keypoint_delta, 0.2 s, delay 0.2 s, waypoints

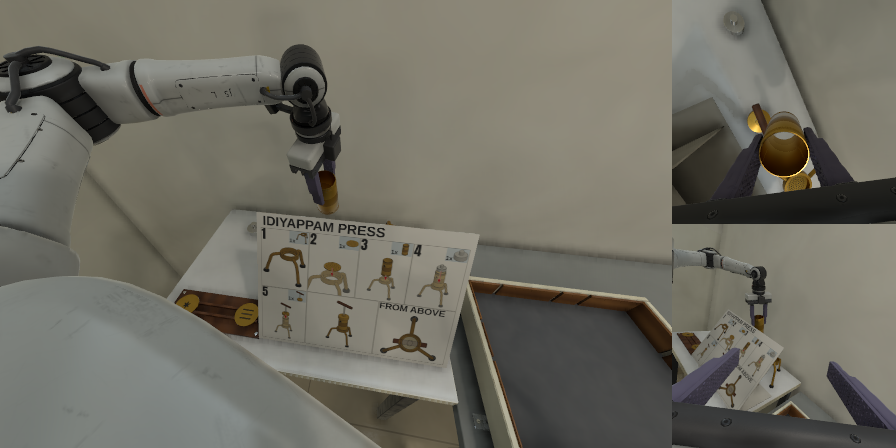R 399 183 -12, -50 15 85, 84 -17 52, 128. L -27 322 448, 8 95 29, 40 -30 87, 58. Base. Head 30 45. Camera 1361, 0 70 71, 100 0 0

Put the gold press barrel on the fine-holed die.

R500500499501500499501500500 L563499501486514477507497486 B500500500
